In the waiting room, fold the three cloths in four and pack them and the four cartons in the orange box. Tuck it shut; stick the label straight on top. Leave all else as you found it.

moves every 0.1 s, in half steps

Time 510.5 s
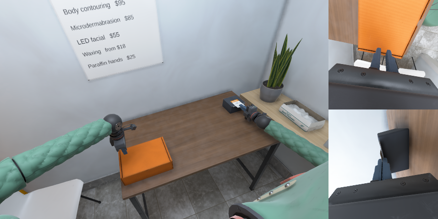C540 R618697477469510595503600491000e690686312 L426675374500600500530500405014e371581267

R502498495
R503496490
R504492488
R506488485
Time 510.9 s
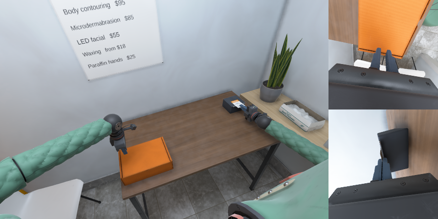C540 R618696476469511594504599490000e692685311 L426675374500600500530500405014e371581267

R505486490
R503490490
R503492490
R505492490
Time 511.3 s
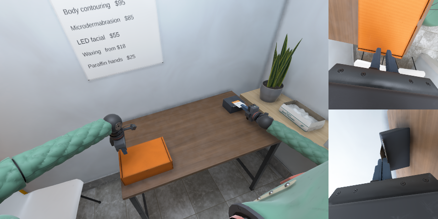C540 R619695474469511594504599490000e694684310 L426675374500600500530500405014e371581267

R505490490
R504490488
R504490488
R504490488
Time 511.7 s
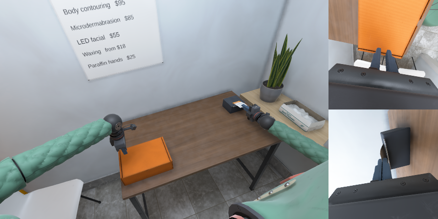C540 R619693472469511594504599490000e695683308 L426675374500600500530500405014e371581267

R505490490
R505492490
R504492488
R504492488
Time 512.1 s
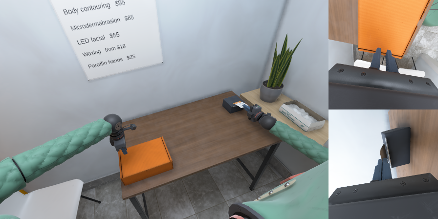C540 R620692470469511594504599490000e697682307 L426675374500600500530500405014e371581267

R504492488
R504492488
R504492488
R504494488
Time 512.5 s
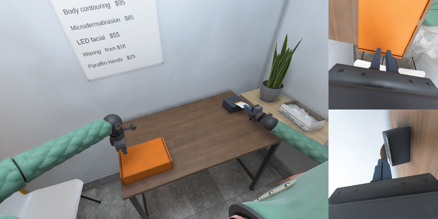C540 R621691468469511594504599490000e698682305 L426675374500600500530500405014e371581267

R502494489
R503496490
R502496495
hold
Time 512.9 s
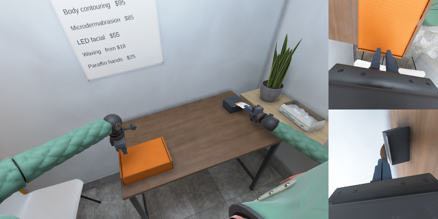C540 R621691467469511594504599490000e698681303 L426675374500600500530500405014e371581267

hold
hold
R495486487
R486474473e508492497
R476462455e511492490
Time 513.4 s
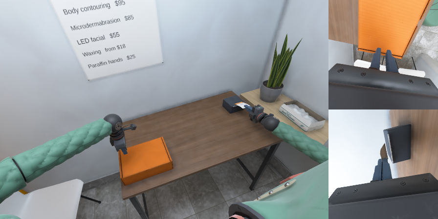C540 R620689465469511594504599490000e699681302 L426675374500600500530500405014e371581267

R468452443e509494484
R458456440e499504484
R449464444501502502500e487512486
R439480445
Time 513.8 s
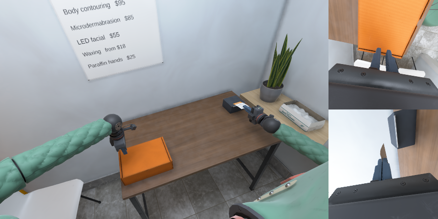C540 R611680453470511595503599490000e700681297 L426675374500600500530500405014e371581267

R434486449500500500500
R432490450e463528492
R428490451e460528495
R425492450e453532493
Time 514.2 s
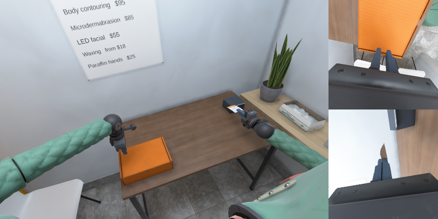C540 R597678443470511595503599490000e693686294 L425675374500600500530500405014e371581267

R421492449498500501500
R421494449
R417494450e437536494
R418494452e437534496
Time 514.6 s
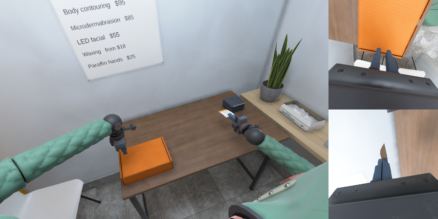C540 R579677433470512595503599489000e680694290 L425675374500600500530500405014e371581267

R416496453e432534494
R413496452498498501500
R415494451
R415496451e416532485
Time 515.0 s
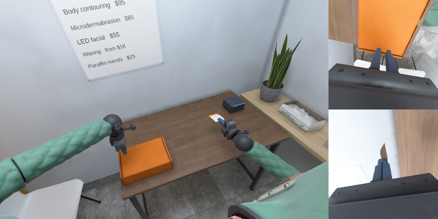C540 R561676423469512594503599488000e666700286 L425675374500600500530500405014e371581267

R413498452499500498500e414530485
R414496454e416526489
R412496454498500501500e414522485
R417498457e416518483
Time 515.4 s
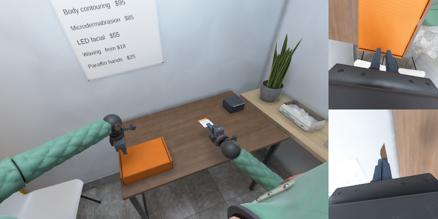C540 R542676414470513594504599487000e649706282 L425675374500600500530500405014e371581267

R417498457498500501500e415516481
R419498456e418514482
R417498457e417510480
R417500457e416508478
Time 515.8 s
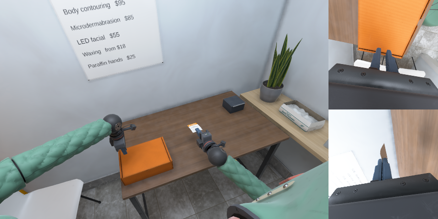C540 R524676405470514594504599486000e632709276 L425675374500600500530500405014e371581267

R418500459498500501500e419504479
R418500459e419502479
R415498457e418498478
R417502457499498498500e421498479
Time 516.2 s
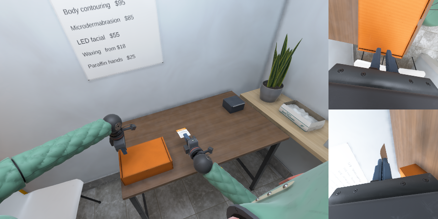C540 R506677397471515594504599486000e616709270 L425675374500600500530500405014e371581267

R419500456e430496488
R417502457498500501500e438498505
R415502457498500501500e445498525
R419502460e455502541
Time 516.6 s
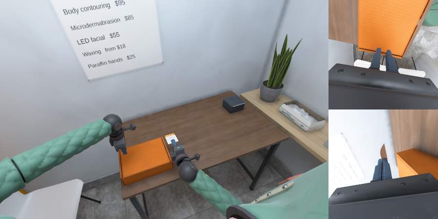C540 R488678389470516594505599485000e604708270 L425675374500600500530500405014e371581267

R419502460e460504561
R416504459498500501500e459502571
R417504461e458500580
R417502461e454496586
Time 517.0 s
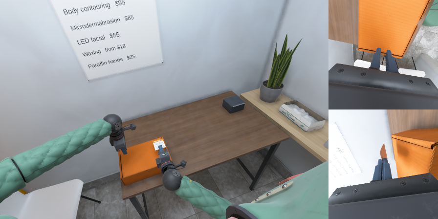C540 R470679381471516594505599484000e597709282 L425675374500600500530500405014e371581268

R417506463e454494599
R421510468e452488606
R425512473e449484604
R443512482e456482587
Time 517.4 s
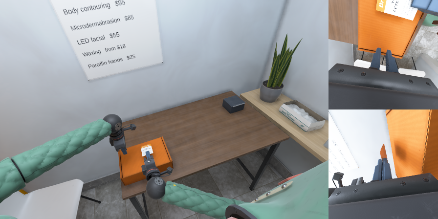C540 R453681374471516594505599484000e589707302 L425675374500600500530500405014e371581267

R462508488e467484569
R481502494e479488543
Re487494517
hold
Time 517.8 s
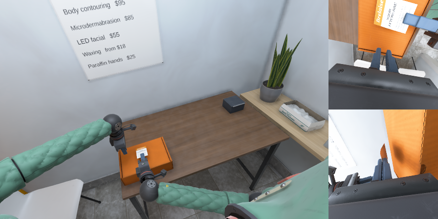C540 R448683373471517594505599484000e586705311 L425675374500600500530500405014e371581267

R504498499
hold
R502498499
R502498499 L504498501
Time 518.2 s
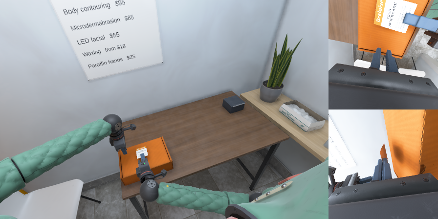C540 R448683373470517594505599484000e586705311 L425675374500600500530500405014e371581267

R504500499 L505498502
R504504501499500498500 L508500506500500500497
R504506501 L510502511
R504508501 L513502514
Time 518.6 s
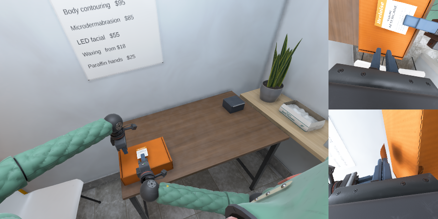C540 R448684373471517594506598484000e586705311 L426675375500600500530500405011e371582269

R506510500 L514504516
R506508500498498501500 L513504514
R504508501 L513504514
R504508501 L513504513500500500497
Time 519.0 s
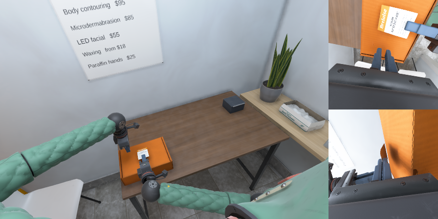C540 R448686374470518594506598483000e588705311 L429677379500600500530500405011e372583273

R504508499 L515506512
R504506499 L515506512
R502504499 L515506512
R502504499 L517506511
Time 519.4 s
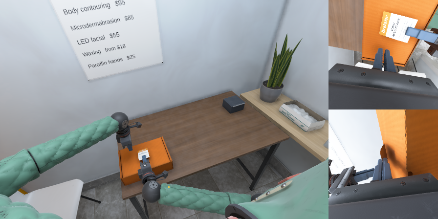C540 R449688374470518594506598483000e588706310 L431679381500600500530500405006e373584277

R502504499e493498511 L517508511
R503504497 L516508509500500500503
R504504499 L516508509500500500503
R501502497 L516508509500500500492e509506525
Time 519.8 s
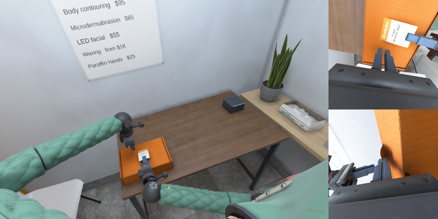C540 R449690374470518594506598483000e589706311 L434681384500600499530499405008e374585281

R502502499 L516508509e509506525
R501502497 L516508509e508508523
R503504497 L515510507e507514519
L513506506e505510515
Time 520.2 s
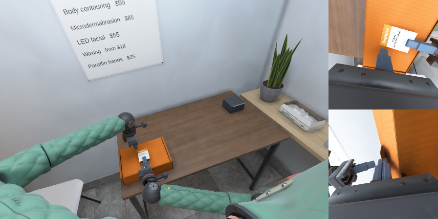C540 R449691373470518594506598483000e589705311 L437684386500600499530499405000e376586285

L510504503e504506511
L507502502
R504498499
hold
